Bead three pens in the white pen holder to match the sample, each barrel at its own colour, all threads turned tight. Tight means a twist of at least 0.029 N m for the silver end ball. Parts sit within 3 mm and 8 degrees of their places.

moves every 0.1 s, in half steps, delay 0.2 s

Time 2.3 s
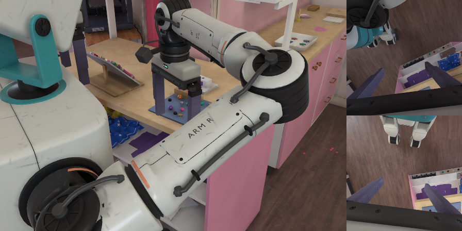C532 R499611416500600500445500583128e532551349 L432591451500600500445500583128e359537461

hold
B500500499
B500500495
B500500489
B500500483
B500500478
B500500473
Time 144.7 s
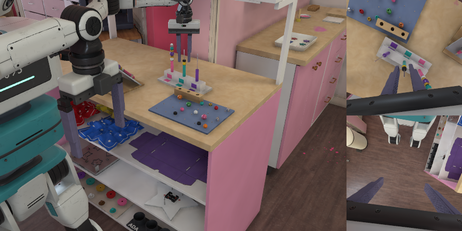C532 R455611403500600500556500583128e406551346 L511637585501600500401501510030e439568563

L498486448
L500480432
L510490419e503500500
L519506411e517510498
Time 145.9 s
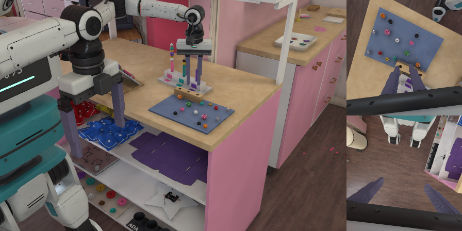C532 R455611403500600500556500583128e406551346 L519645538500600501401500511030e448571560

L522534410
L521532415
L516524437
L509516462
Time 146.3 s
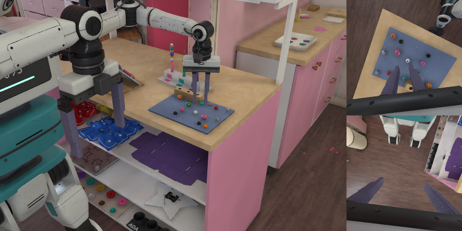C532 R455611403500600500556500583128e406551346 L524653518500600501401500511030e460578555

L505508484
hold
L500500500
hold
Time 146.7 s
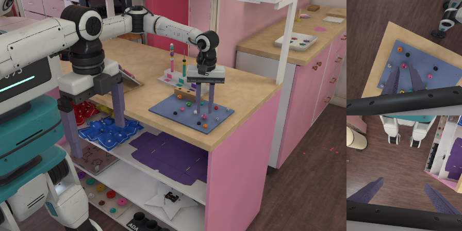C532 R455611403500600500556500583128e406551346 L527656508500600501401500511030e465582551

L500502500
L500514500
L500526500
L500530500
L502526501
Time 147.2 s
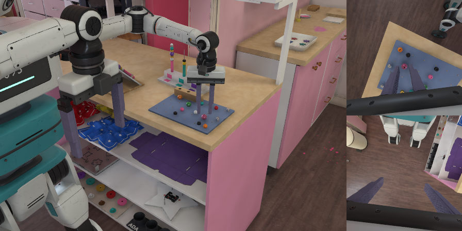C532 R455611403500600500556500583128e406551346 L527658508500600500401500511030e466583551

L500516500
L500506500
hold
hold
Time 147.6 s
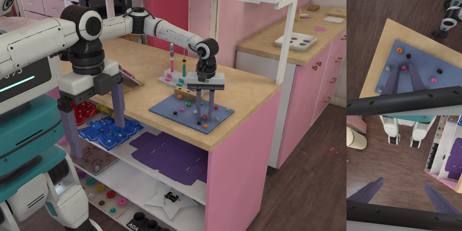C532 R455611403500600500556500583128e406551346 L527663508500600500401500511030e466583550

L500500500500500500487
hold
hold
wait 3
L500492500
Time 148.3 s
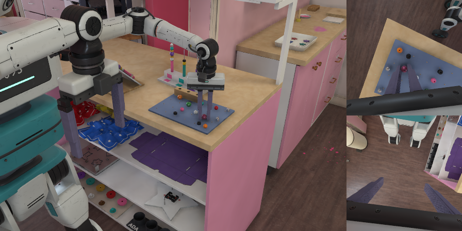C532 R455611403500600500556500583128e406551346 L527663508500600500401500511019e466583550

L500478500
L497462510
L492450529
L488446554
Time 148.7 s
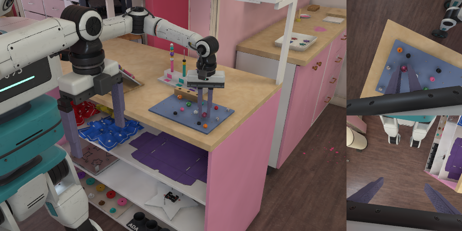C532 R455611403500600500556500583128e406551346 L527660508500600500401500511019e466583550

L485448575
L484450586
L481450589e452476526
L480452588
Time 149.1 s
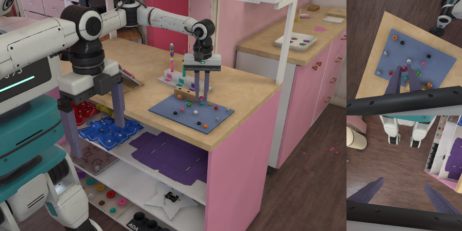C532 R455611403500600500556500583128e406551346 L524649521500600500401500511019e459577555

L481452589
L481452589
L481452589
L481452589
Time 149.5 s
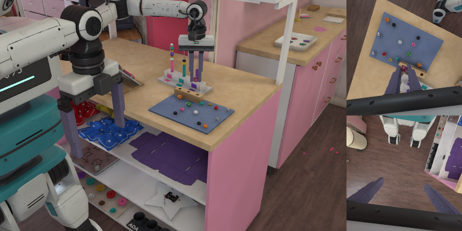C532 R455611403500600500556500583128e406551346 L520638541500600500401500511019e448572560

L481452589
L481452589
L481452589e490498503
L482454588
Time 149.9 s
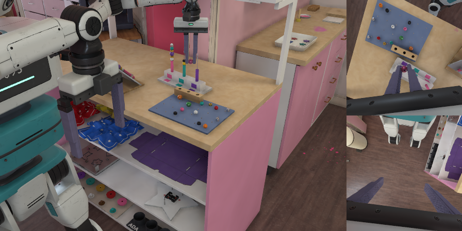C532 R455611403500600500556500583128e406551346 L516627561500600500401500511019e442568562

L482456585
L485464572e506482495
L490476548e505480494
L496486528
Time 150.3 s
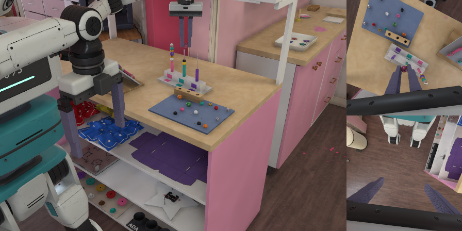C532 R455611403500600500556500583128e406551346 L512617580500600499401500511019e441567563

hold
hold
L500500500
hold
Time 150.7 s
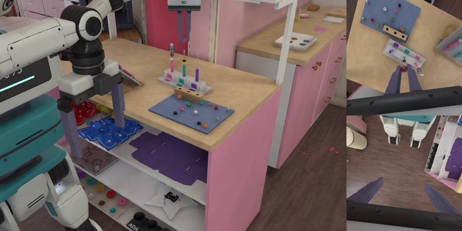C532 R455611403500600500556500583128e406551346 L511614585500600500401500511019e442565562

L500510500
L500528500
L502538501
L502538501
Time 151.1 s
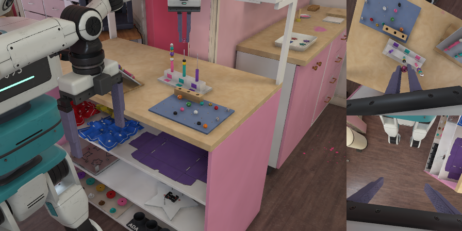C532 R455611403500600500556500583128e406551346 L511616585500600500401500511019e442565562

L500542500
L498552499
L500556500
L500550500
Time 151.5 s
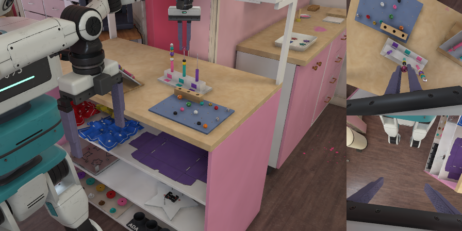C532 R455611403500600500556500583128e406551346 L511625585500600500401500511019e440566563

L500534500
L500514500
hold
hold
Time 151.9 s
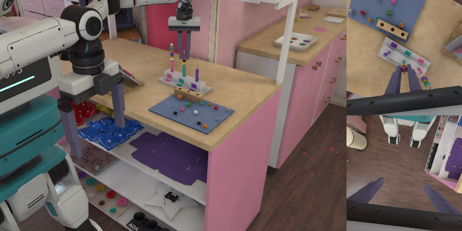C532 R455611403500600500556500583128e406551346 L511635585500600500401500511019e439568563

hold
L500500500500498500508
hold
L500500500500500500500
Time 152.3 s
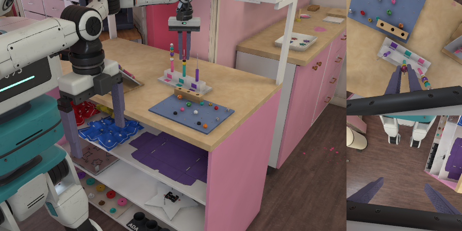C532 R455611403500600500556500583128e406551346 L511635585500600500401500511019e439568563

hold
hold
hold
L498500493
L498498480
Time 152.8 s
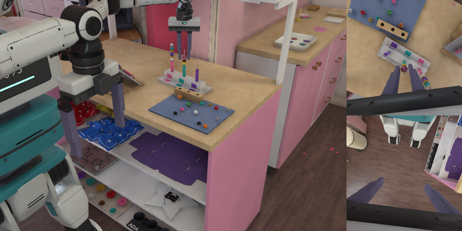C532 R455611403500600500556500583128e406551346 L511635585500600500401500510027e439568563

L499498459
L500498432
L502504413e490500503
L510518406
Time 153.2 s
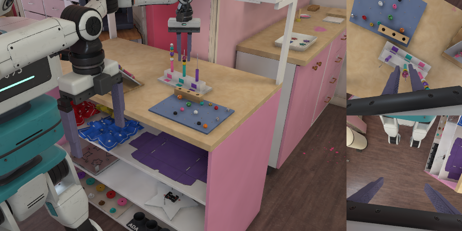C532 R455611403500600500556500583128e406551346 L511634578500600500401500510027e438567563

L515530405
L517538407
L516540408
L516540408
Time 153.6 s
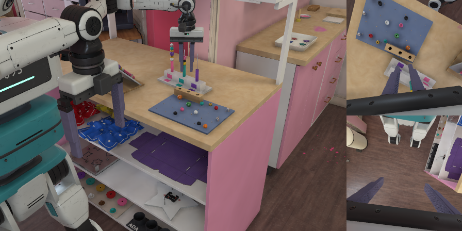C532 R455611403500600500556500583128e406551346 L513639558500600501401500510027e438567563

L516540408
L516540408
L516538411
L516538414
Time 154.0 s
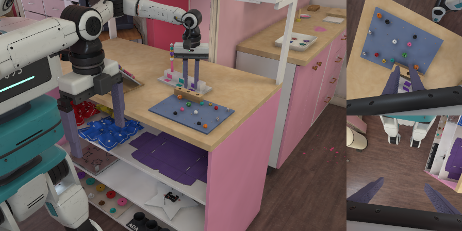C532 R455611403500600500556500583128e406551346 L516648538500600501401500510027e445570561

L512532426
L508522448
L505512471
hold
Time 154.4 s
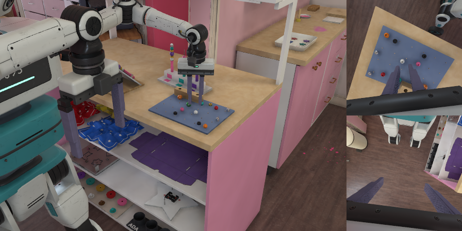C532 R455611403500600500556500583128e406551346 L519655520500600501401500510027e455575558

L501502498
L500500500
hold
L500506500
L500518500
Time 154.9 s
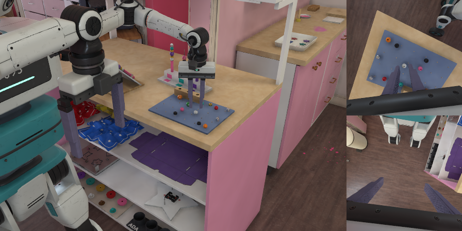C532 R455611403500600500556500583128e406551346 L520657518500600500401500510027e457576557

L500528500
L500530500
L500524500
L500512500
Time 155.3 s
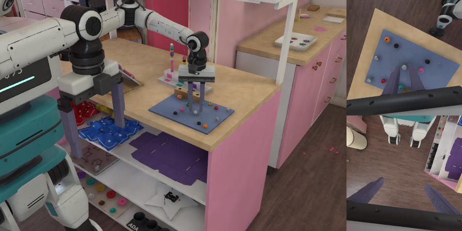C532 R455611403500600500556500583128e406551346 L520661518500600500401500510027e457577556

hold
hold
L500500500500500500485
hold
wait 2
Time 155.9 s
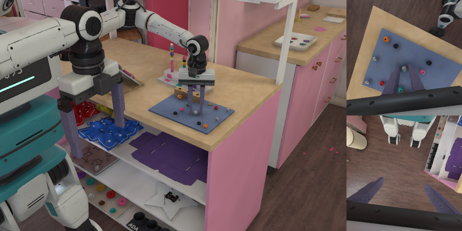C532 R455611403500600500556500583128e406551346 L520663518500600500401500510027e458577556

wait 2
L500492500500500500496
L500478500
L498462509
L495450529
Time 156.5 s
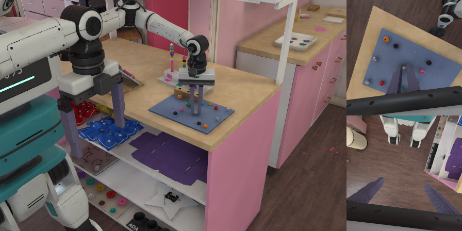C532 R455611403500600500556500583128e406551346 L520663518500600500401500510015e458577556

L492444552e467484517
L492444572e460486519
L489446585
L487448589
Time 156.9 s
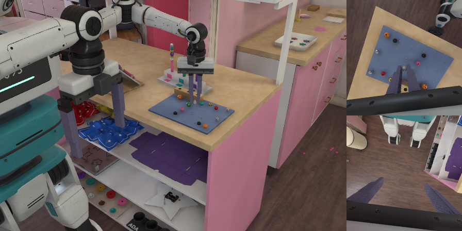C532 R455611403500600500556500583128e406551346 L519652524500600500401500510015e453574558

L488446590
L488446590
L488446590
L490446588
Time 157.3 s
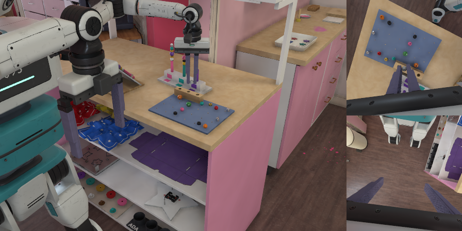C532 R455611403500600500556500583128e406551346 L517640543500600500401500510015e444570562

L488448587
L487448589
L488448590
L489450585
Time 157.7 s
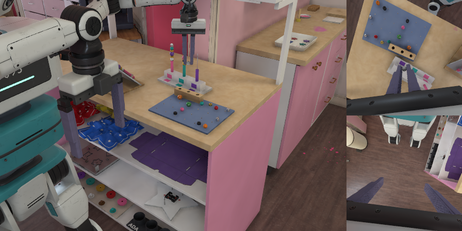C532 R455611403500600500556500583128e406551346 L514629563500600500401500510015e439567563

L491456574
L492470552
L497484530e510504497
hold
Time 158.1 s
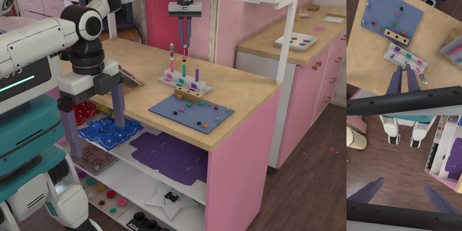C532 R455611403500600500556500583128e406551346 L512618581500600499401500511015e440566562

L502498501
L500500500
hold
L500506500
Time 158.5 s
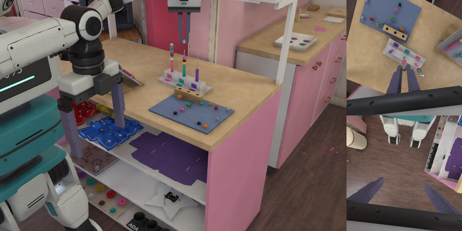C532 R455611403500600500556500583128e406551346 L511615585500600500401500510015e442566562

L502518501
L502528501
L502532501
L502534501
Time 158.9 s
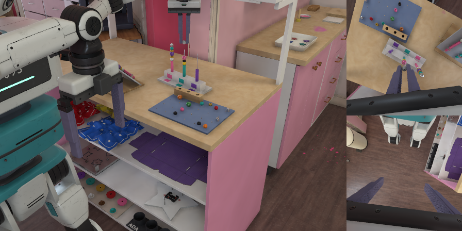C532 R455611403500600500556500583128e406551346 L511617585500600500401500510015e441567562

L500534500
L498534499
L498532499
L500526500
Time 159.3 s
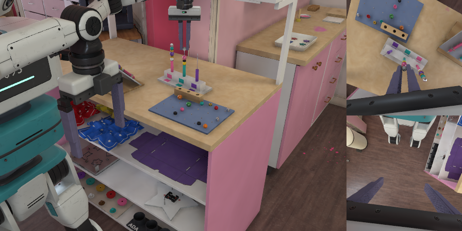C532 R455611403500600500556500583128e406551346 L511625585500600500401500510015e440568563

hold
hold
hold
L500502500500500500510
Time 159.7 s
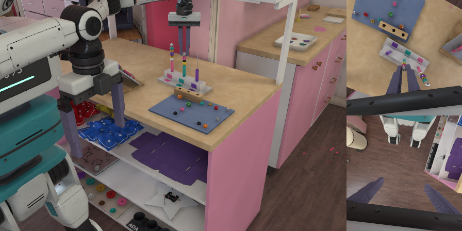C532 R455611403500600500556500583128e406551346 L511630585500600500401500510015e440568563

L500502500500500500509
hold
hold
L500500497
L498498486
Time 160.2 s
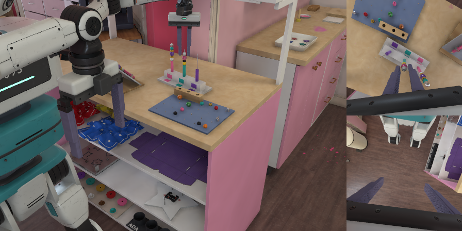C532 R455611403500600500556500583128e406551346 L511630585500600500401500510025e439568563

L498498470
L498500450500494500500
L500504434499486502500
L508512435499476502500e497504500
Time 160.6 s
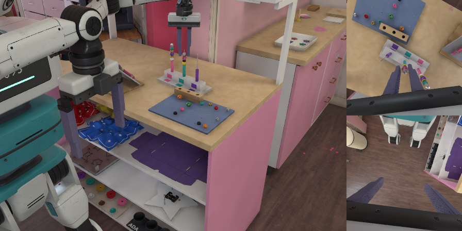C532 R455611403500600500556500583128e406551346 L511630582500600500401500510024e438568563

L514520443498468499500e507510501
L515526448498466499500
L514528450500464500500
L515528451500464500500
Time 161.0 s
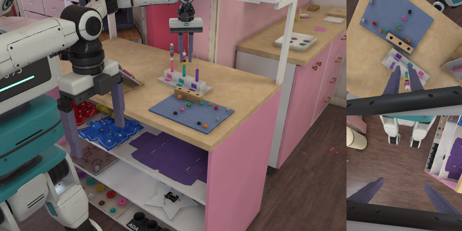C532 R455611403500600500556500583128e406551346 L512632568500600500400500493024e437568564

L515528451497466500500
L517528455497466500500
L519528456500464500500
L525528458500464500500
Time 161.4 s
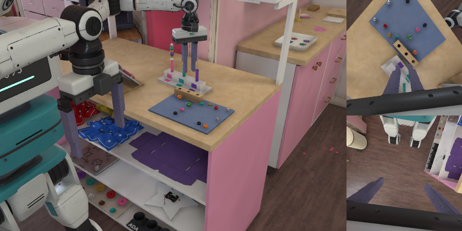C532 R455611403500600500556500583128e406551346 L516638557500600500406500467024e441569563

L529528459500464500500
L534528463501464498500
L534528466500466497500
L536528467498466499500
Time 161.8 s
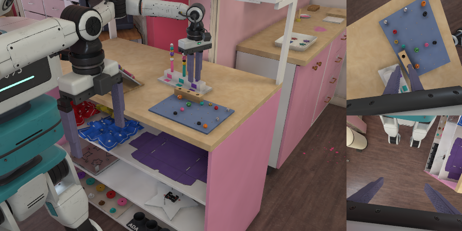C532 R455611403500600500556500583128e406551346 L521645548499600500418500443024e447571561

L536528467500464500500
L536530467500464500500
L536528467500466500500
L529522472501472498500
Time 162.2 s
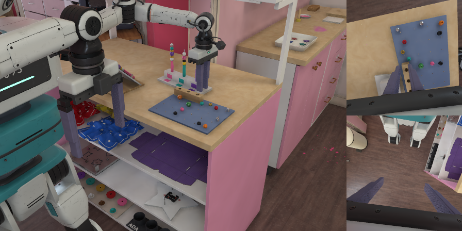C532 R455611403500600500556500583128e406551346 L528651540500600500436500423024e456576557

L522518479501478498500
L513510490
L505502496
L501500498498500499500
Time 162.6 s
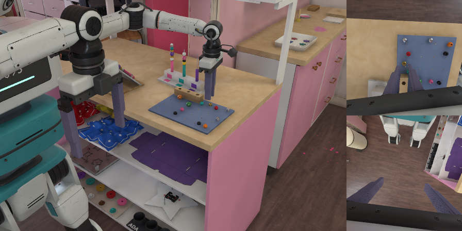C532 R455611403500600500556500583128e406551346 L535656534500600500455500411024e463580553

hold
hold
L500514500
L502528501
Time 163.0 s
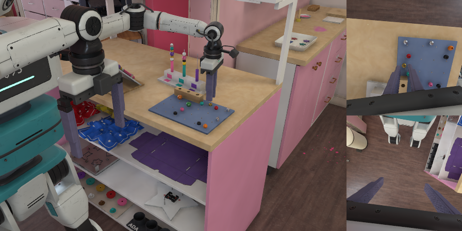C532 R455611403500600500556500583128e406551346 L536657534500600500456500410024e463581552

L502532501
L500530500
L500518500
L500506500
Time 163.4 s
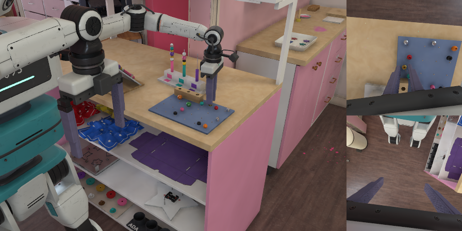C532 R455611403500600500556500583128e406551346 L536661534500600500456500410024e464581552

hold
hold
L500500500500500500487
hold
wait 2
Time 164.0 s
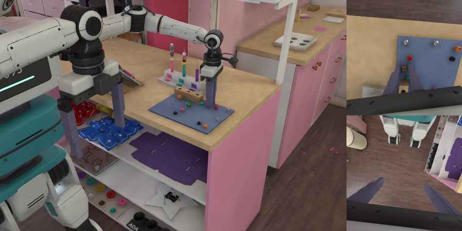C532 R455611403500600500556500583128e406551346 L536664534500600500456500410024e464582552

L500492500
L500478500
L497458508500506500496
L491440518500514500500
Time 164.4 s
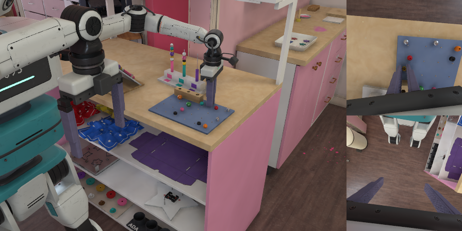C532 R455611403500600500556500583128e406551346 L536663534500600500456500410014e464582552

L484436531500524500500
L479442540502530501500
L478446544502534501500
L478448544499536502500e473488515
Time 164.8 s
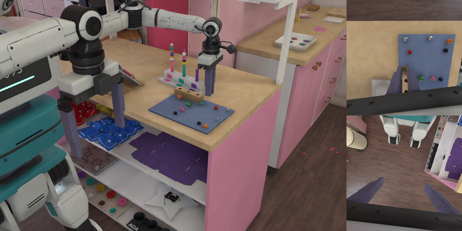C532 R455611403500600500556500583128e406551346 L534652538501600500447500415014e460578554

L477448546499534502500e475492513
L477448546500534500500e477494513
L477450546502536501500e480492510
L478450544502534501500
